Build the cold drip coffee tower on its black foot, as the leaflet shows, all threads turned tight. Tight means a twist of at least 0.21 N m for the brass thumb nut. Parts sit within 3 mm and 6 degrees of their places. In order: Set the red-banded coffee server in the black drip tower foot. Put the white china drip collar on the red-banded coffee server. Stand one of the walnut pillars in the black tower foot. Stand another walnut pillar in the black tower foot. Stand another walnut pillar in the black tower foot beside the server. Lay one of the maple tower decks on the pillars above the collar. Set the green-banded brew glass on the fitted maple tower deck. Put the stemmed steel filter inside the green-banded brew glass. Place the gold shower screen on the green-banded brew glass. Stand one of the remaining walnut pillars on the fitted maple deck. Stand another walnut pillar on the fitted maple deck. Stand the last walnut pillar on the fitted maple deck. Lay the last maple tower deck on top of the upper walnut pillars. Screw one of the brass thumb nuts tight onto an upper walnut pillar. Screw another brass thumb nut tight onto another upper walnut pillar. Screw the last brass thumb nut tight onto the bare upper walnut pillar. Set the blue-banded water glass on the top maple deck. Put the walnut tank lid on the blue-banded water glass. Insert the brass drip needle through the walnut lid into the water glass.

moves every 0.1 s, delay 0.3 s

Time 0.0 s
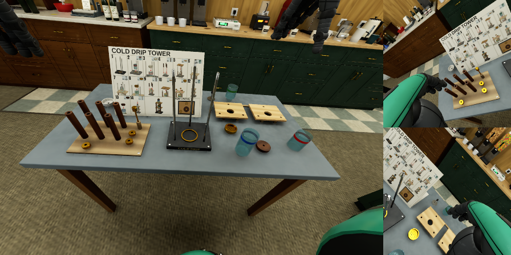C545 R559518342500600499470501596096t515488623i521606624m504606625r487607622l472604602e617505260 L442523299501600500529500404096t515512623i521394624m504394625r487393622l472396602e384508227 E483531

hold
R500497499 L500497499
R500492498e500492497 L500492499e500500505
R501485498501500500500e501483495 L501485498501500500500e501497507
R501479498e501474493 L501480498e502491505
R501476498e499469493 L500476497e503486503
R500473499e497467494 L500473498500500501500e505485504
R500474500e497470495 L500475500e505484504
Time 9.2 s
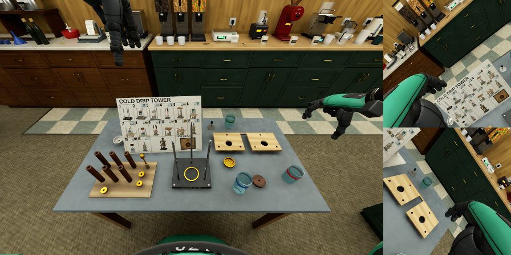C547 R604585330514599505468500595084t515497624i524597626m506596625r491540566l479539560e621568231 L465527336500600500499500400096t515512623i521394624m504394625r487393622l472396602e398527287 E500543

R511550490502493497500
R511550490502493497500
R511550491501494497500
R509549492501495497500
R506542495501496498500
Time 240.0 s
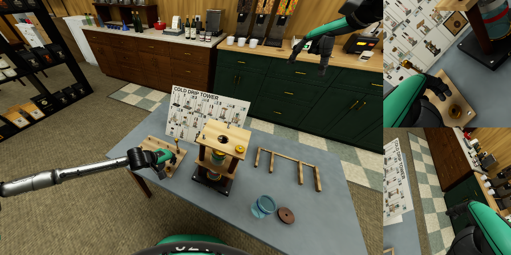C547 R590548364512599503467501594096t515491624i524602626m506602626r490540566l479539560e617536269 L472655332501600500440501420052t515490624i524422626m506423625r490459566l479461559e392571269 E500543

L500504499t500497500i500501500m500500499
L500503500t500498500i500498500m500498500r500500501l500500501
hold
hold
hold
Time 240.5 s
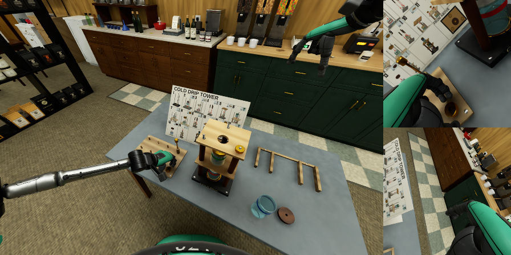C547 R590548364512599503467501594096t515491624i524602626m506602626r490540566l479539560e617536269 L472658332501600500440501420042t515483624i524426625m507426625r490460566l479460559e393573269 E500543

L500500500500499500500t500496500i500505500m500504500
L500501500t500490500i500511500m500510500
Lt500489500i500512500m500511500
L500501500t500490500i500511500m500511500
Lt500492500i500505500m500505500
Lt500501500i500501500m500499500
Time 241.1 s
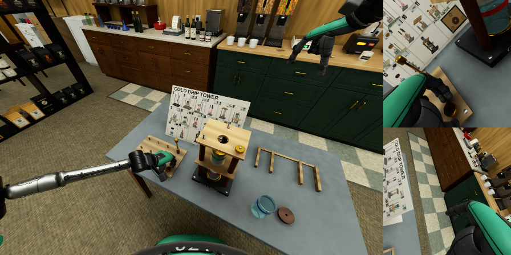C547 R590548364512599503467501594096t515491624i524602626m506602626r490540566l479539560e617536269 L472658332501600500441501419034t515478624i524430625m506429625r490460566l479460559e393573268 E500543

Lt501495498i499502499m500501499r500500499
Lt501492497i499505498m500503498r500500497l500500497
Ll501500497
Lt501491498i499506499m500504499r500500497
L500492500r500500497l501499498
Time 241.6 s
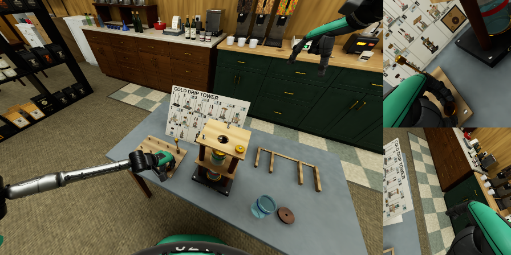C547 R590548364512599503467501594096t515491624i524602626m506602626r490540566l479539560e617536269 L472658332501600500441501419022t515473625i524436626m506436625r490460566l479460559e393573269 E500543

L500477500l500500498
L500462500500499500500i499506498r500500497l500500498
L500451500500498501500r500500497l500500498
L500445500500497501500e488477501
L501443500r500499497l500499498e489476502
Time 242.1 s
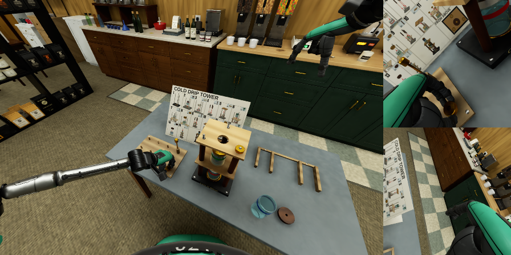C547 R590548364512599503467501594096t515491624i524602626m506602626r490540566l479539560e617536268 L472654332501600500441501419020t515472624i524436626m506437625r490460561l479460555e392572268 E500543

L502444500499498500500e491478502
L503444500499497500500
L505444501r499499499l500499499
L507445501500498500500
L510445501500497500500
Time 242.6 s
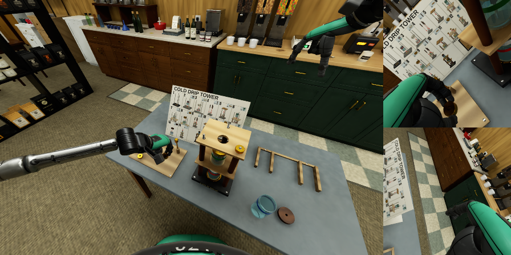C547 R590548364512599503467501594096t515491624i524602626m506602626r490540566l479539560e617536269 L472626332500600500444501417020t515472624i524437626m506437625r491459557l479459552e386560268 E500543

L514446501500497500500r500498499l500500499
L521450503499497500500e514486524
L531457504499497500500e523488531
L540467505500498500500e532493535
L549479505500498500500e540496537
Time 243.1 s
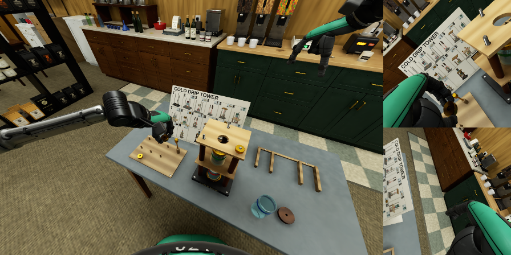C547 R590548364512599503467501594096t515491624i524602626m506602626r490540566l479539560e617536269 L476596333501600501449501414020t515472624i524437626m506437625r490458556l478458551e386553273 E500543

L553488505500497500500e546498536
L555490506e550497532
L554490506501498500500e552494527
L554490505501497500500
L553493505
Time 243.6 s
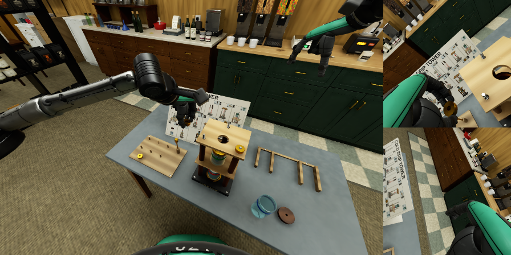C547 R590548364512599503467501594096t515491624i524602626m506602626r490540566l479539560e617536269 L499580335501600499453500412020t515472624i524437626m506437625r490457556l478458551e405548291 E500543

L551498505500498499500
L540507504500497500500
L522516502501498500500
L508516501
L501509500
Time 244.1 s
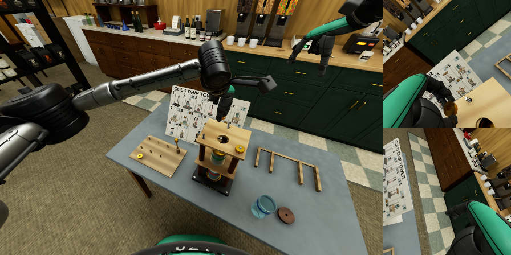C547 R590548364512599503467501594096t515491624i524602626m506602626r490540566l479539560e617536269 L528577338500600499457499410020t515472624i524437626m506437625r490457556l478458551e433546303 E500543

hold
L499499500
hold
hold
L499500499
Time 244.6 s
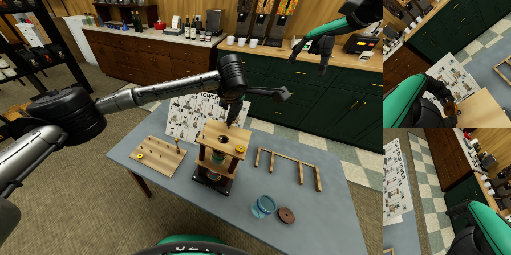C547 R590548364512599503467501594096t515491624i524602626m506602626r490540566l479539560e618536269 L534582338500600500458500409020t515472624i524437626m506437625r490457556l478458551e439548303 E500543

L499502499
L499503500
L499504500
L500504500e498499500
L500504500
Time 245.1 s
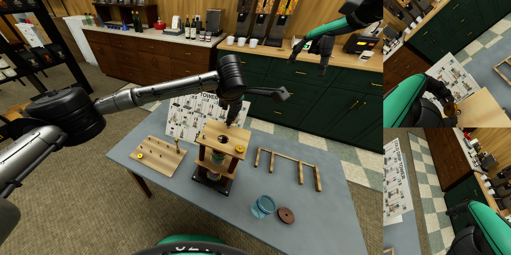C547 R590548364512599503467501594096t515491624i524602626m506602626r490540566l479539560e617536269 L534583338500600500458500409020t515472624i524437626m506437625r490457556l478458551e439548303 E500543

L500504500
L500504499
L500504499
L500504500
L500504500
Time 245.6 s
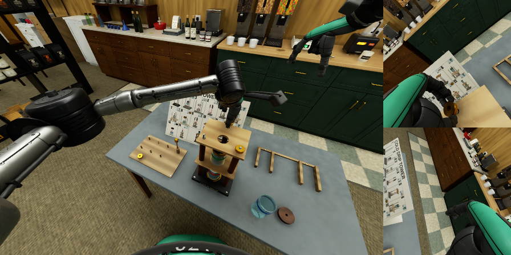C547 R590548364512599503467501594096t515491624i524602626m506602626r490540566l479539560e617536269 L534585338500600500458500409020t515472624i524437626m506437625r490457556l478458551e438549303 E500543

L500503500t502491498
hold
hold
L500501500500509500500t503486497i499507498m500504499l500500501
L501501500499521500500t503483495i498509497m499506498
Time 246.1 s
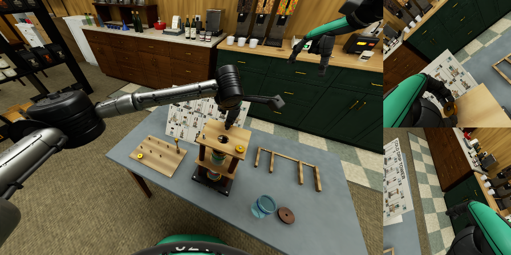C547 R590548364512599503467501594096t515491624i524602626m506602626r490540566l479539560e617536269 L534587338500600500458500409020t515473624i524437625m506437625r490457556l478458551e438550302 E500543

L501501499499537500500t502482495
L501501499499550499500i499510497m500506498l501500500e482491499
L501501500500553499500e489481501
L501500500500550499500
L501500500500548499500
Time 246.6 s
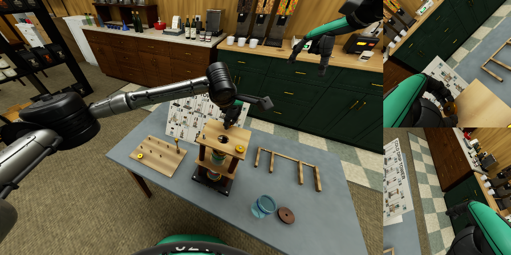C547 R590548364512599503467501594096t515491624i524602626m506602626r490540566l479539560e617536269 L534587338500600499433499426019t516472624i523437625m506438625r490457556l478458551e434551302 E500543

L501501500500550499500
L501500499500552500500
L501500499500552500500
L501501499500551500500e557480499
L501500498500535500500
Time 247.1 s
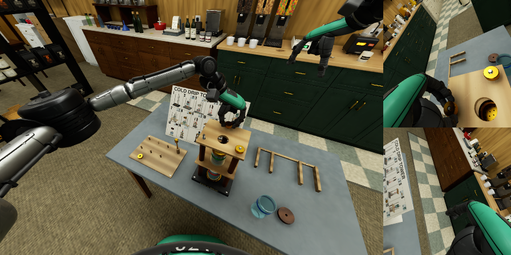C547 R590548364512599503467501594096t515491624i524602626m506602626r490540566l479539560e618536269 L534587339501600500401501511019t516472624i525437625m506439625r490457556l478458551e438549303 E500543

L501499499500515500500
Lt499482495m500504498
L500500499
Lt499485496i498508498m500503499
L502500497t500494498i499503499m500502499e497495500
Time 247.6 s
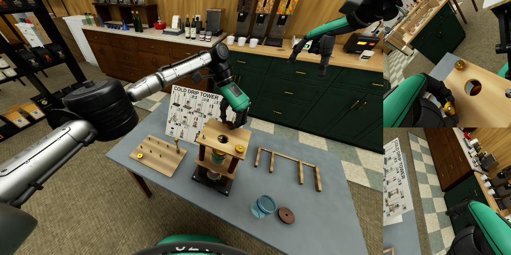C547 R590548364512599503467501595096t515491624i524602626m506602626r490540566l479539560e617536268 L534587338501600499431502572019t517472624i525438625m506439625r490457556l478458551e459543302 E500543

L504500494501499501500t501500500i500499500m500501500e496493502
L511501495501496501500t501500500m500499500e500495500
L518501497500492501500t501499499i501496500m500497500e508497498
L520500496500489501500t501497499i500496500m500496500
L519500493501488500500t500495499i500494500m500494500
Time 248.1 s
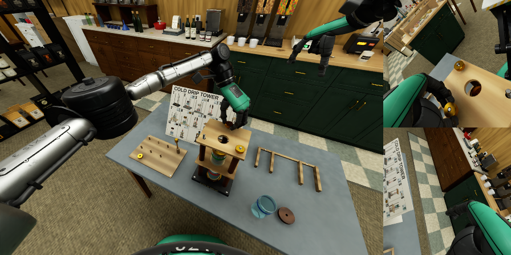C547 R590548364512599503467501594096t515491624i524602626m506602626r490540566l479539560e617536268 L535587337501600499431501572022t516476625i524439625m507439624r490457556l478458551e459542302 E500543

L514500488501488500500t501496499i500491500m500489500r500500503l500500503
L508500484501489501500t504495499i500492500r500502506l500501503
L498500485500488501500i499495500r500504505l501502506
L490500488500487501500t508497500m500498501r500502505
L484500495500487500500t508502501r500499503l500500503
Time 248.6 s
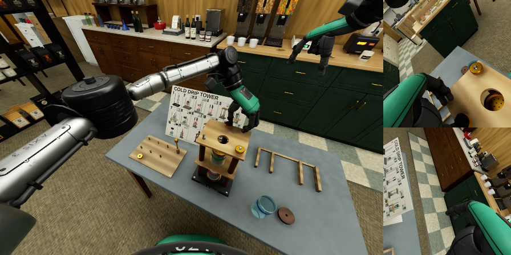C547 R590548364512599503467501594096t515491624i524602626m506602626r490540566l479539560e617536268 L543588335501600500419501559038t511484624i525431625m507432625r490457556l478458552e458542302 E500543

L482501503501488500500t506505501r500499503l500500502
L485501511501488501500t504507501r500500502
L489501516500488501500t500508501
L497500517500488500500t497507501r500501501l500501501
L504500517500488500500t496505501
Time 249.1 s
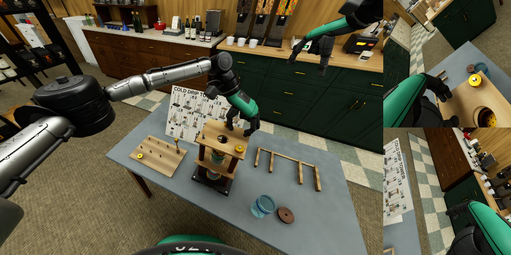C547 R590548364512599503467501594096t515491624i524602626m506602626r490540566l479539560e617536269 L540587331501600500409500541035t519476623i524426625m507426625r490459564l478460558e445542304 E500543

L510500514501489500500t494502500r500500501
L514500509501489500500t494498500
L516500502501489500500t494494500
L516500496500489500500t496491500
L512500489500489500500t501488500
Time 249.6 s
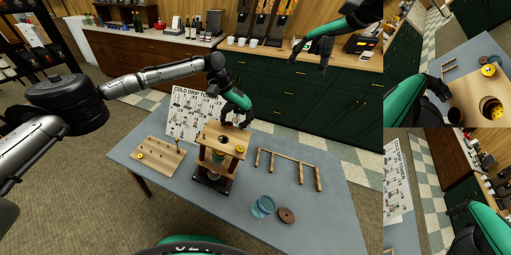C547 R590548364512599503467501594096t515491624i524602626m506602626r490540566l479539560e618536269 L539588339500600500402500520049t519489625i524426625m507426625r490460566l478461559e444542304 E500543

L506500484500489500500t505488500
L498500483500488500500t511489500
L490500485500488500500t514495500e477489499
L483501493500488500500t514503501e478489499
L480501502500488500500t509508501
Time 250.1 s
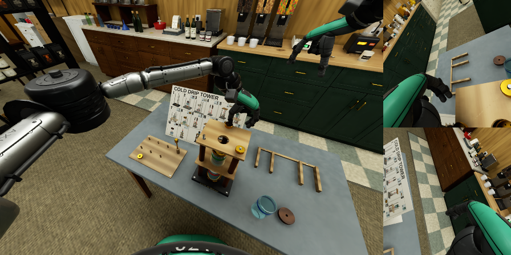C547 R590548364512599503467501594096t515491624i524602626m506602626r490540566l479539560e617536268 L545588338500600501400500499041t503481623i524426625m507426625r490460566l478461559e444539303 E500543

L484501511500488500500t505511502
L489502516500488500500t500511502
L496501517500488500500t496508501
L503500517501489500500t495505500
L510500514501489500500t493500500
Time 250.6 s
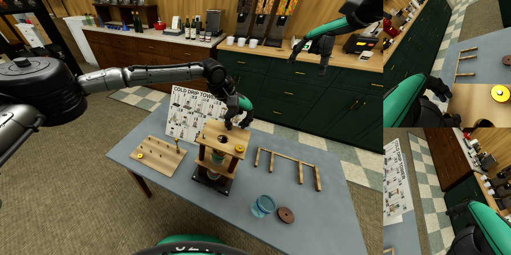C547 R590548364512599503467501594096t515491624i524602626m506602626r490540566l479539560e618536269 L538588337500600500403500478036t523477624i524426625m507426625r490460566l478461559e435535304 E500543

L514500510501489500500t492494500
L515500502500489500500t492488500
L516500494500489499500t497483499e512489500
L512499487500489499500t504482500
L506499482500488500500t511482500
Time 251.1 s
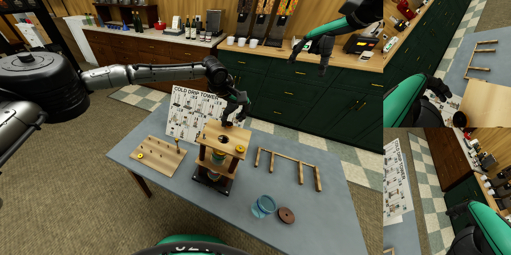C547 R590548364512599503467501594096t515491624i524602626m506602626r490540566l479539560e618536269 L540588345499600501410500457056t516496624i524426625m507426625r490460566l478461559e439533304 E500543

L498500481500488500500t515488501
L491501482500488500500t519498502
L484502491500488500500t514509503
L480503501500488500500t509515503
L482502511500488501500t503516502
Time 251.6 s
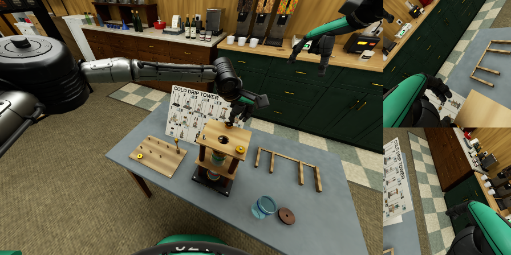C547 R590548364512599503467501594096t515491624i524602626m506602626r490540566l479539560e617536268 L542587340500600501420500440026t506466621i524426625m507426625r490460566l478461559e440527302 E500543

L487502516500488501500t498515502
L494501518500488501500t496511501
L501500518501489500500t494504501e513497501
L508501514501489500500t493496500
L512501510501488500500t492488501
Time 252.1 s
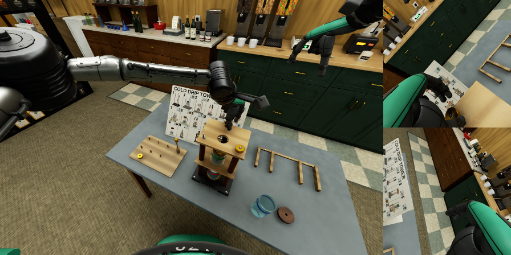C547 R590548364512599503467501594096t515491624i524602626m506602626r490540566l479539560e617536269 L535588342500600500435500424043t528484624i524426625m507426625r490460566l478461559e437525303 E500543

L515500504501488500500t492479500
L518501500501489500500t492472500
L515501501501492500500t495467499
L507501504t494469497
Lt495481496
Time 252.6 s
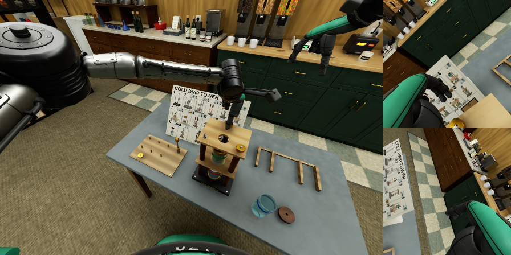C547 R590547364512599503467501594096t515491624i524602626m506602626r490540566l479539560e618536270 L539588346500600500452500412064t517505624i524426625m507426625r490460566l478461559e446524304 E500543

Lt501501500
Lt503509502
L500499498t503511503
L501500498
L501500498
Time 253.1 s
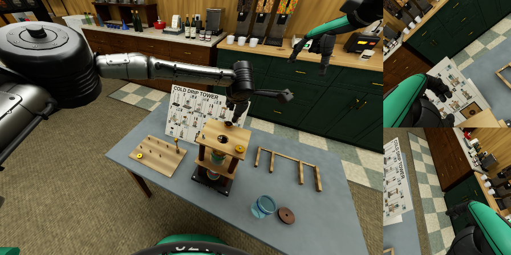C547 R590547364512599503467501594096t515491624i524602626m506602626r490540566l479539560e617536268 L542588346500600501459500409029t512470622i524426625m507426625r490460566l478461559e449524302 E500543

hold
hold
L499499498
L494499492
L489499487
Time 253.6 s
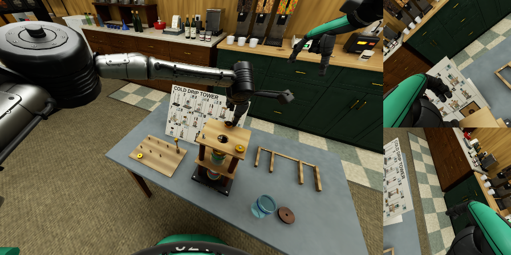C547 R590547364512599503467501594096t515491624i524602626m506602626r490540566l479539560e617536268 L542588345500600501459501409039t515480625i524426625m507426625r490460566l478461559e449524303 E500543

L485499488t498504500
L483500493t497505500
L482500500499500500500t495505500e485497499
L484500507t494504500e487498499
L489500513t493501499e493500500
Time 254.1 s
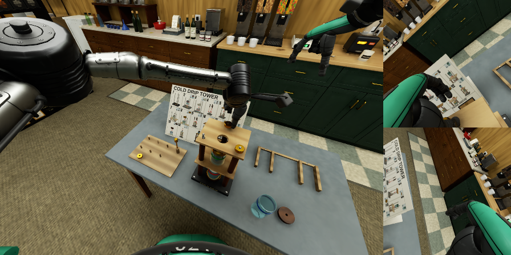C547 R590547364512599503467501594096t515491624i524602626m506602626r490540566l479539560e617536269 L539588341500600501459501409037t518478625i524426625m507426625r490460566l478461559e444523303 E500543

L495502516t495497499e498502500
L503501516t498496499
L510500513t500495500
L515500505500500499500t502495500
L517499498t505495500
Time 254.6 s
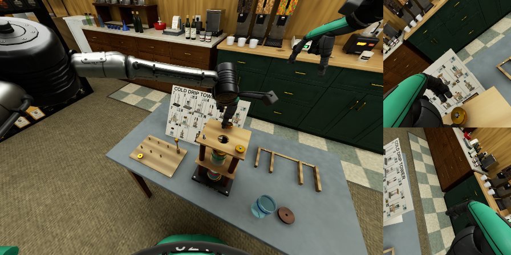C547 R590548364512599503467501594096t515491624i524602626m506602626r490540566l479539560e618536269 L533588345500600500459500409045t512486624i524426625m507426625r490460566l478461559e440523303 E500543

L515499491t508496500
L512500484t510499501
L504501481t511505502
L496502481t509510503
L488501486t504513502
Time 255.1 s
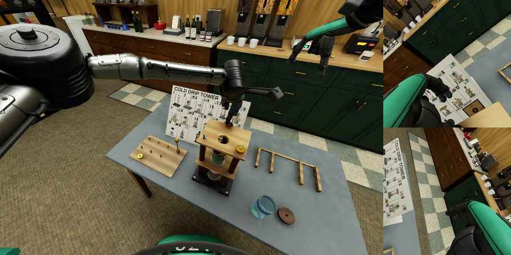C547 R590548364512599503467501594096t515491624i524602626m506602626r490540566l479539560e618536268 L539588347501600500458500409034t508474622i524426625m507426625r490460566l478461559e446525303 E500543

L484500493t500512502e487495500
L484500502t498508500e488496500
L487500509t496504500e490498499
L493500512t495501500
L498500515t495497500
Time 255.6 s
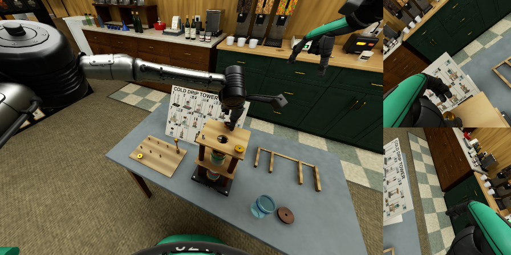C547 R590548364512599503467501594096t515491624i524602626m506602626r490540566l479539560e617536269 L537588341501600500458500409041t521482625i524426625m507426625r490460566l478461559e442523303 E500543

L505500514t497495500
L511500512t498491499
L517500506t501489499
L520499498t505488499
L517499489t509491500
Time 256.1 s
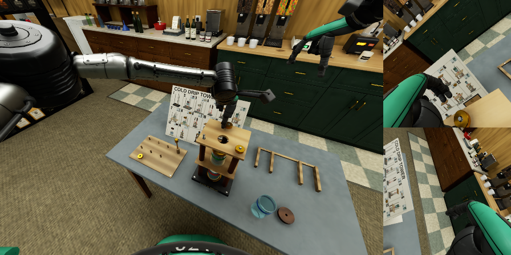C547 R590548364512599503467501594096t515491624i524602626m506602626r490540566l479539560e618536269 L534589347500600500458500409049t513490625i524426625m507426625r490460566l478461559e441524303 E500543

L512500481t510496501
L503501479t509503502
L494501481t506508502e493493500
L487500488t503510502
L483500495t499510501
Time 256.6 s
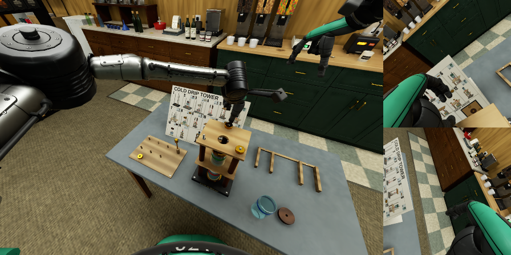C547 R590548364512599503467501594096t515491624i524602626m506602626r490540566l479539560e617536268 L540588345501600500458500409030t513471623i524426625m507426625r490460566l478461559e446525302 E500543

L483500503t497507500
L486500510t494504500
L493500515t494501500
L500500517t495497500
L508500515t497496499
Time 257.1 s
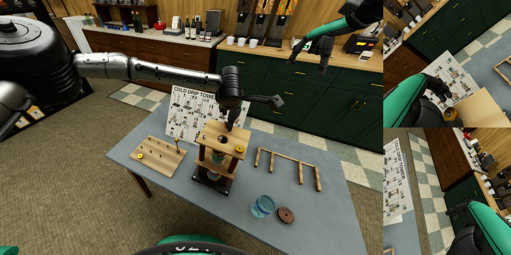C547 R590548364512599503467501594096t515491624i524602626m506602626r490540566l479539560e617536269 L535588341501600500459501409042t521483625i524426625m507426625r490460566l478461559e440523303 E500543

L515500511t500494499
L518499502t502494499
L519499494t505494500
L516500486t507496501e511496499
L509501480t509501501
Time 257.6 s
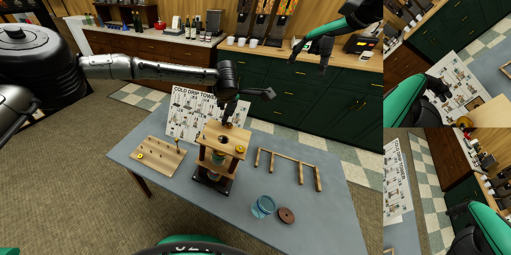C547 R590548364512599503467501594096t515491624i524602626m506602626r490540566l479539560e618536269 L535589349500600500458500409044t510485624i524426625m507426625r490460566l478461559e443525303 E500543

L501501478t509506502
L493501480t507511502
L484501486t502513502
L481499492500500500500t499508501
L487500497t497502500
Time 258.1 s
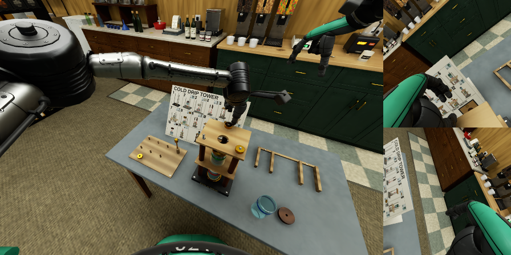C547 R590548364512599503467501594096t515491624i524602626m506602626r490540566l479539560e617536268 L540588343501600500458500409030t518471623i524426625m507426625r490460566l478461559e446523302 E500543

L496500499t496499500
hold
Lt498498500
hold
hold
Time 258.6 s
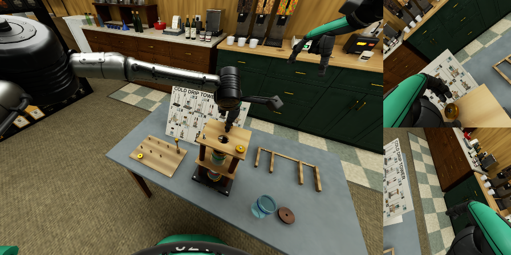C547 R590548364512599503467501594096t515491624i524602626m506602626r490540566l479539560e618536268 L534588339501600500458500409042t517483625i524426625m507426625r490460566l478461559e440522302 E500543

L499500501
L499500502
hold
hold
hold
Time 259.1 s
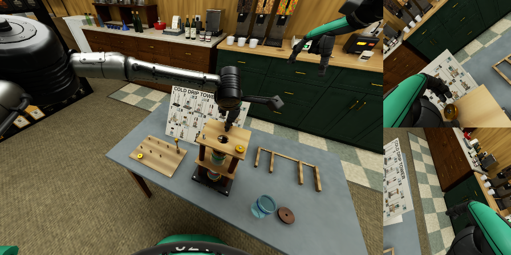C547 R590548364512599503467501594096t515491624i524602626m506602626r490540566l479539560e617536269 L534588339501600500458500409040t515481625i524426625m507426625r490460566l478461559e440522302 E500543

L499500496t500494500i500505500m500506500
L498500493500501500500t500488500i500510500m500511500
L498499495500502500500t500487500i500511500m500513500
L499499498500503500500t500495499i500506500m500502499
L500500500500506500500t501490496i499503498m499505497r500500499l501500499
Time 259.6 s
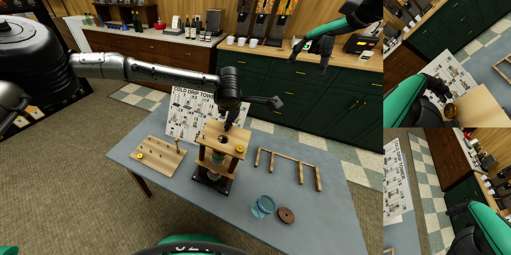C547 R590548364512599503467501594096t515491624i524602626m506602626r490540566l479539560e617536269 L534588338501600500458500409034t515478625i524428625m507429626r490460566l478461559e440522302 E500543

L500500500500510500500t502476490i498509496m499512493r500500497l501499498e494499499
L500499500500514500500t503473489i498511496m499514494l501500497
L500498500500517500500t502474490r500500497
L500498501500518500500t501471488i499513496m499514494r500500497l500500498
L500498501500519500500t499475490i499512496m500512495r500500497l500500498
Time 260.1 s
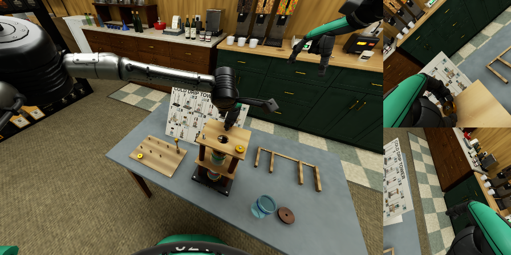C547 R590548364512599503467501594096t515491624i524602626m506602626r490540566l479539560e617536269 L534589338500600500447500415019t516469624i523436624m506435624r490460564l479461558e437522302 E500543

L500498500500519500500t498471488i499513496m500513495r500500497l501499498
L500498500500519499500t498468486i498515495m500514494r500500497l501499498
L501499500500519499500t498466484i498516494m500515493l500499498e495506500
L500499500500519500500r500499497l500500498
L500499500500519500500t497466484l500500498
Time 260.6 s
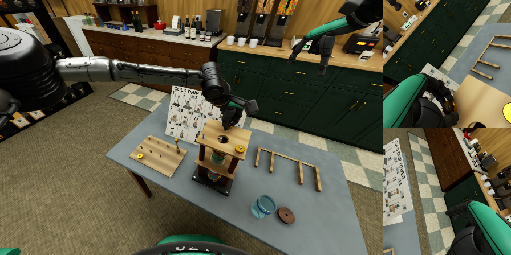C547 R590548364512599503467501594096t515491624i524602626m506602626r490540566l479539560e617536269 L534588338500600500422500438018t519469624i523436624m505437624r490460560l479460554e432525302 E500543

L501499500500519500500t496467484l500499498
L501498500500519500500
L501498500500518500500t494467484r499499499
L501499499500514500500
L501499499500510500500
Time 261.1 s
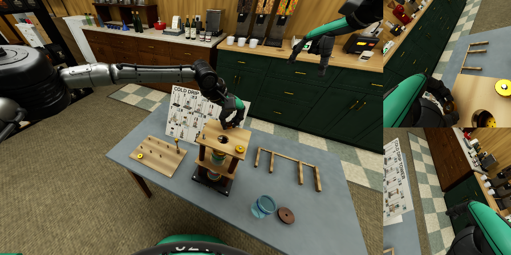C547 R590548364512599503467501594096t515491624i524602626m506602626r490540566l479539560e617536269 L534589338500600500405500468017t521468624i523436624m505437624r491459557l479459551e431530302 E500543

L501498499500508500500t492467484r500499499l500499500
L501498499500507500500
L501499499500507500500t490467484
L501498499500507500500
L501498499500507500500
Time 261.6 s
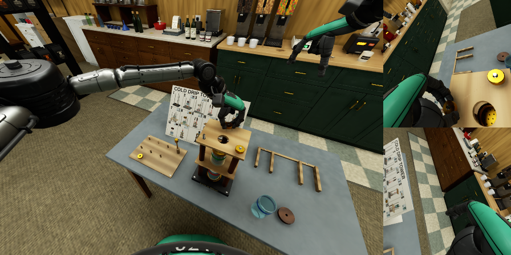C547 R590548364512599503467501594096t515491624i524602626m506602626r490540566l479539560e617536268 L534588338500600500401500487017t521468624i523436624m505438624r490458556l478458551e432535303 E500543

L501499499500507500500t489467484
L501498499500507500500e505500501
L501498499500507500500
L501499499500508500500
L500500500500498500500
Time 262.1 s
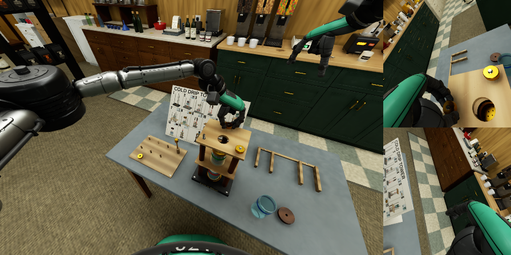C547 R590548364512599503467501594096t515491624i524602626m506602626r490540566l479539560e617536269 L534588338501600500400501498017t521468624i523436624m505438624r490457556l478458551e433538303 E500543

hold
Lt488467484m501513494
hold
hold
L501499500t493481493i499509498m500508497
